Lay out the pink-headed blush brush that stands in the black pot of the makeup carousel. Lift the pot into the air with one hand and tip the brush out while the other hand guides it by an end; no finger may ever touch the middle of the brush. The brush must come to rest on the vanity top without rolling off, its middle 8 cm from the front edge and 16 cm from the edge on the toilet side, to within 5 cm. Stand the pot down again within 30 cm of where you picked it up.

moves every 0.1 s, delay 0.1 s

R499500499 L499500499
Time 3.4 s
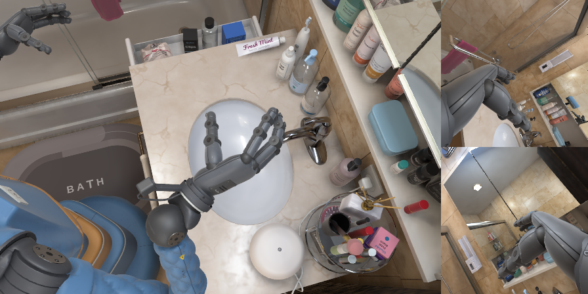C572 R509650312521502598588456482096t517487622i529606624m506607625r482607621e479729232 L403691385599501486486487402096t517513622i529394624m506393625r482393621e309751346

hold
Rr501490501
Rr504458495
Rr505437468
Rr504449448
Rr501477454
hold
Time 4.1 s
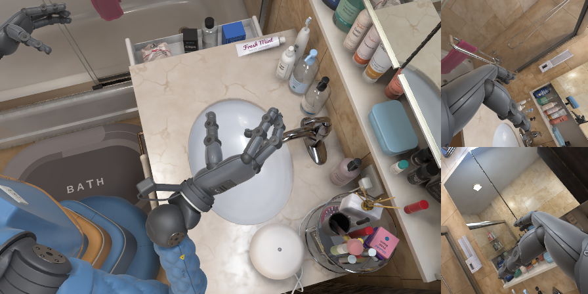C572 R509650312521502598588456482096t517487622i529606624m506607625r487540581e479729232 L403691385599501486486487402096t517513622i529394624m506393625r482393621e309751346

Rr500500492
hold
Rr500500499
Lr501511502
Lr504542495
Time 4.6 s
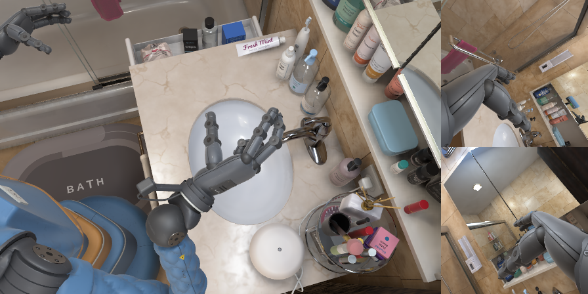C572 R509650312521502598588456482096t517487622i529606624m506607625r487540567e479729232 L403691385599501486486487402096t517513622i529394624m506393625r482393621e309751346

Lr505563468
Lr504551450
Lr501524457
hold
Lr500501493
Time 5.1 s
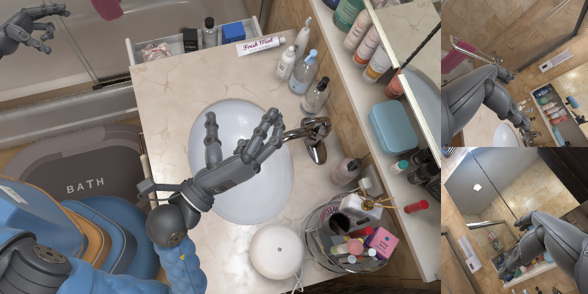C572 R509650312521502598588456482096t517487622i529606624m506607625r487540567e479729232 L403691385599501486486487402096t517513622i529394624m506393625r487461574e309751346

Lr500499495
R499503499e498507508 L499503499r500499496e504504497
R499509500e495520521 L499510500e510513492
R499517500e494530529 L499518500e514522489
R499524500e492535528 L500524500e513527488
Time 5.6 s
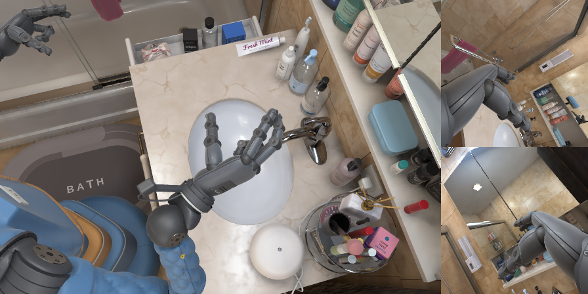C572 R509652312521502598588456482096t517487622i529606623m506607625r487540567e478733236 L403693385599501486486487402096t517513622i529394624m506393625r487460567e311753344

R499528500e489536525 L499528500e511528487
R499525500e493531521 L499525499500500500500e509526490
R499521499e497526518 L499521499e509524494
R500519499e496525526 L499519499e510523496
R501521501499500500500e495526528 L499520499e510523495
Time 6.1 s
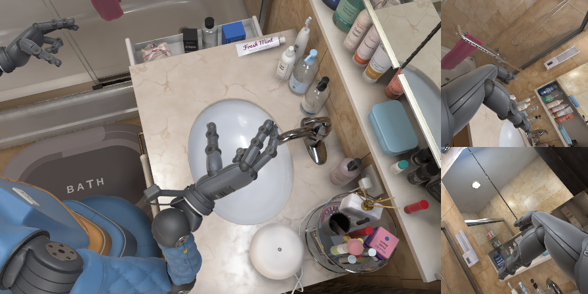C572 R509666312521502598588456482096t517487622i529606624m506607625r487540567e473755252 L404708385599501486486487402096t517513622i529394624m506393625r487460567e318770338

R501522503e499522517 L499518499e511522496
R501517502e507516507 L499512498e514520500
R500508500500500501500e507507503 L498504498e512512500
R499501500 Le506503498
hold
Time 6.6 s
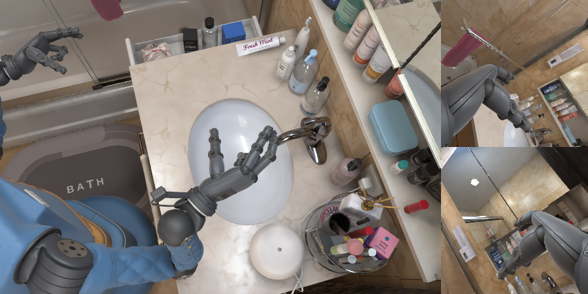C572 R510675314521503598589457482096t517487622i529606623m506607625r487540567e475762257 L404715385599501486486487402096t517513622i529394624m506393625r487460567e324778337

hold
hold
R502503499500502500500t500503501i500498501m500497500 Lt500497501i500502501m500503500
R505506498500504501500t500508502i499492501m500492500 Lt500492502i499508501m500508500
R510510497501506502500t500512502i499489501m500488500 Lt500488502i499511501m500512500
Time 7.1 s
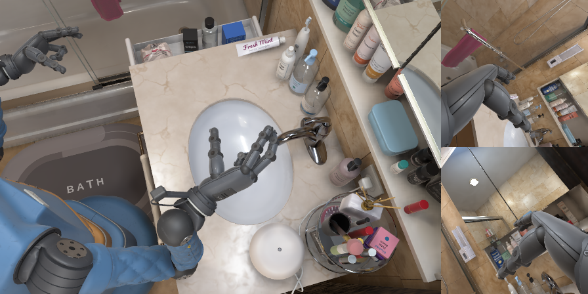C572 R511675314523503597588457480096t517488622i529605624m506605625r487540567e474762258 L403714385599501486486487402096t517512622i529395624m506395625r487460567e324778337

R515513497502509503500t500510501i499489500m500488500 Lt500490501i499511500m500512500
R520517496502512504500t500511500i499489500m500488500 Lt500489500i499511500m500512500
R522520495502514505500t500509500i500495500m500490500 Lt500491500i499512500m500512500
R522521494503516506500t500504500i500495500m500495500 Lt500490500i500505500m500505500
R521521494503516506500t500504500i500496500m500497500 Lt500496500i500504500m500505500
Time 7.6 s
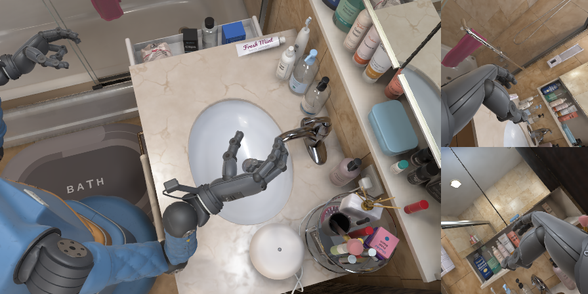C572 R522684311543502590585465461066t517505624i527589625m506587625r487540567e465768264 L403714385599501486486487402064t517494624i527415625m506414625r487460567e324778337

R519521493502516506500t500503500i500498500m500498500 Lt500498500i500503500m500503500
R517521493502517506500t501519499i499492500m500490499r500500498e482506517 Lt500498500
R515521492502517506500t500501500i500499500m500499500r500501500e486505511
R514521492502517506500m500502500r500500501e491504506 Lt500499500i500501500m500502500
R513520492502517506500r500500501e494502504 Lt500489499i500506500m500507499r500500498
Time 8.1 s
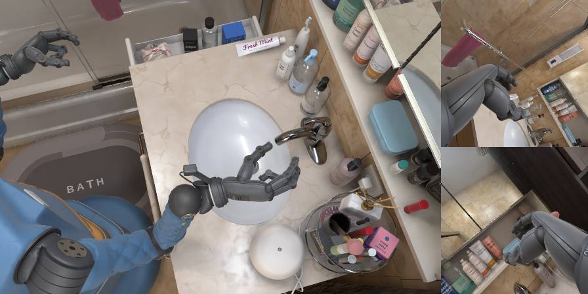C572 R533695307568505573572476435051t517514624i527583625m506582624r487540566e456771271 L403714385599501486486487402056t517490624i527418625m506417625r487460567e324778337

R512520492502517506500e496501503 Lt500500499i500501500m500501500r500500499
R511520491503517506500e499500502 Lt500501500i500498500m500498500
R510520491502517506500e502499501 Lr500500501
R509519491502517506500e505498501 Li500498500
R508519490502517506500e506497502
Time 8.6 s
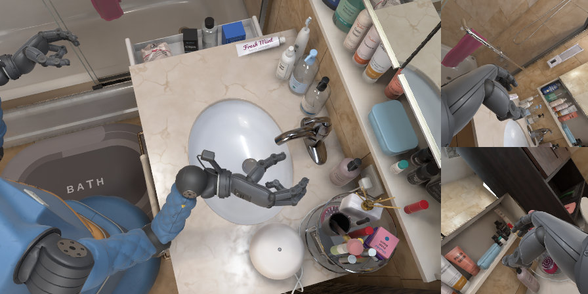C572 R540707302587512548549486414060t517509624i527585625m506585624r487540567e456771272 L403714385599501486486487402054t517489624i527418625m506418624r487460566e324778337

R508519490502517506500e503497508
R507519491502516506500e500496513
R506520491502516506500e503495510
R506519491502517506500e509493505
R507519490502517506500e509492508
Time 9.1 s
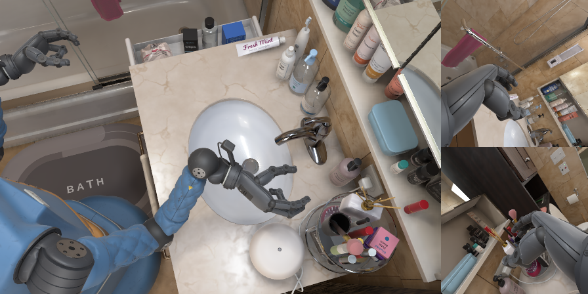C572 R545718296596520519521494402060t517509624i527585625m506585624r487540567e459769276 L403714385599501486486487402055t517489624i527418625m506418624r487460567e324778337

R507518490503516506500e505492513
R506519490503516507500e504491515
R505518490502516507500
R504517491502515506500
R504515492502514505500
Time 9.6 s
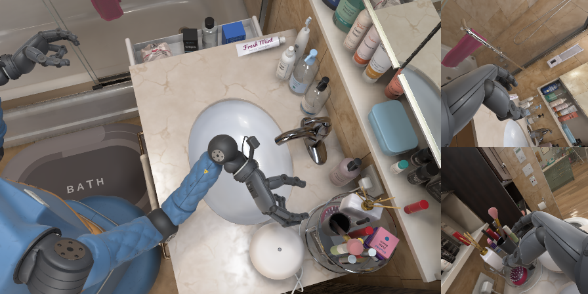C572 R549728290594532490490499401060t517509624i527585625m506585624r487540567e461764283 L403714385599501486486487402055t517489624i527418625m506418624r487460567e324778337

R503512494501511504500
R502508495501507503500
R501505497501504502500
R500502498
hold
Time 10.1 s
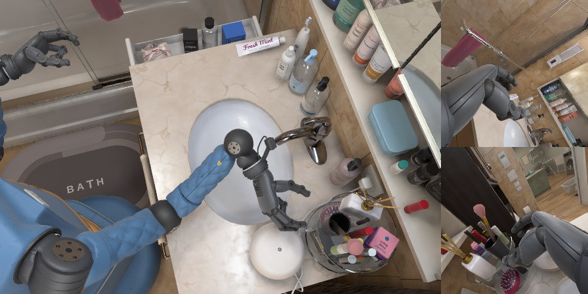C572 R550733287590537476474500403060t517509624i527585625m506585624r487540567e463761286 L403714385599501486486487402055t517489624i527418625m506418624r487460567e324778337

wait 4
R499500498 L499501498
hold
hold
hold
L499499499
R499496499e492495511 L498496499e506496494
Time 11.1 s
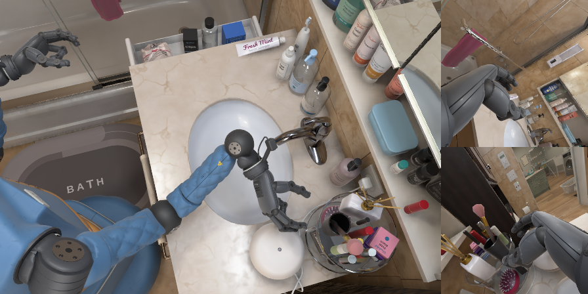C572 R550733287590537476475500403060t517509624i527585625m506585624r487540567e463761286 L403714384599501486486487402055t517489624i527418625m506418624r487460567e324778337

R499491499e484488519 L498491499e512492488
R498490500e485485518 L499491499e512490487
Re489491513 L500496500e510494490
Le506499495
hold
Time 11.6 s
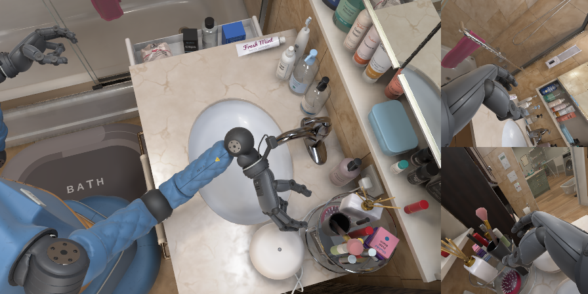C572 R550730287590538477475500403060t517509624i527585625m506585624r487540567e457756293 L403711385599501486486487402055t517489624i527418625m506418624r487460567e329775332

L499500499
hold
R500500499
R504502497
R510504494
R516507490500499500500e513501488
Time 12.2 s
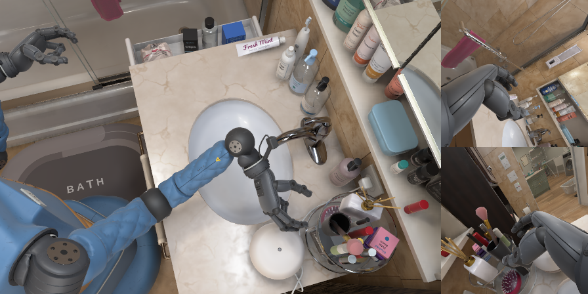C572 R552731286590537476475500403060t517509624i527585625m506585624r487540567e458756292 L403711385599501486486487402055t517489624i527418625m506418624r487460567e329775332

R521509487e517501482
R523510487500499500500
R523509489
R520508492500499500500
R518507494
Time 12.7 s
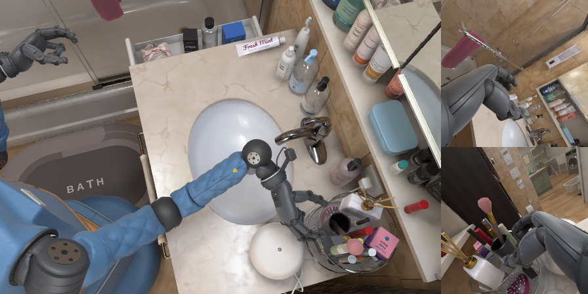C572 R564735280590537477476500403060t517509624i527585625m506585624r487540567e466755286 L403711385599501486486487402055t517489624i527418625m506418624r487460567e330775332

R515506496
R511505496
R507504498
R503502498
R501500499
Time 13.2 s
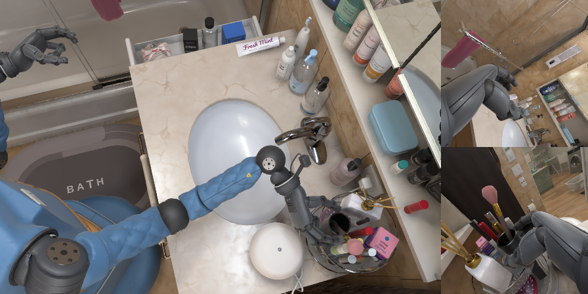C572 R571738279590537478476500403060t517509624i527585625m506585624r487540567e469753285 L403711385599501486486487402055t517489624i527418625m506418624r487460567e330775332

hold
hold
hold
Rt500504500i500495500m500495500
hold
Ri500495500m500495500
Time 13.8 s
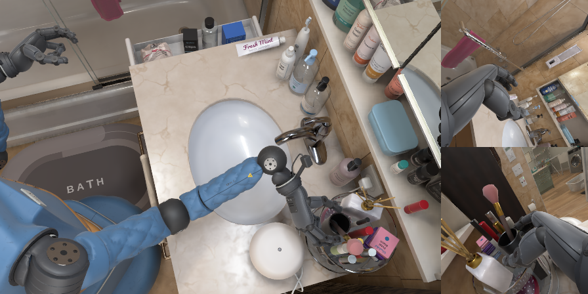C572 R571738279590537478476500403054t517511624i527581625m506581624r487540567e469752285 L403711385599501486486487402055t517489624i527418625m506418624r487460567e330775332

Rt500503500i500495500m500495500
Rt500503500i500495500m500495500
Rt500504500i500495500m500495500
Rt500499500i500501500m500495500
Rt500502500i500498500m500499500
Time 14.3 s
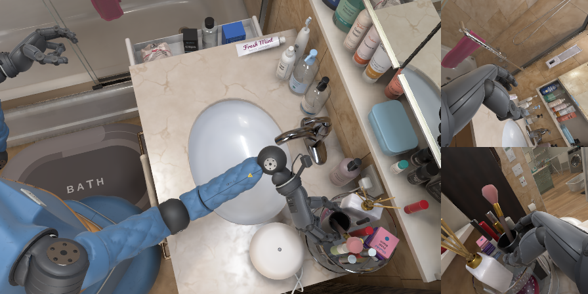C572 R571738279590537478476500403047t517513624i526577625m506575625r487540567e469752285 L403711385599501486486487402055t517489624i527418625m506418624r487460567e330775332

Rt500512498i500494499m500496499r500500498
Rt501522496i499489498m500492497r500500497
R499498499t502525495i499488498m500490497r500500497 L500500499501500500500
R498493499t502525495i499486497m500487496r500500497 L504501497502501501500e495500505
R498486499r500500497 L509502495504503502500e490499513
